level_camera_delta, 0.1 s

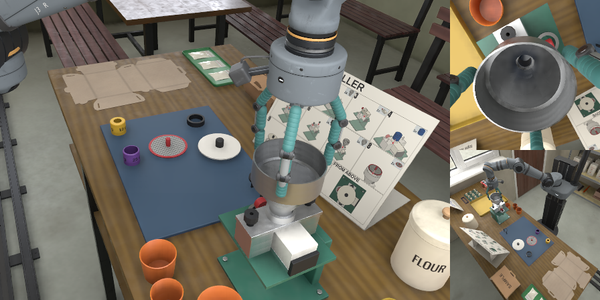R 129 409 508, 3 100 0, -68 2 73, 115. Base. Camera 710, 4 60 80, 100 -7 0

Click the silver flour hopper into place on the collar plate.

R500506500500500500491 B500500500
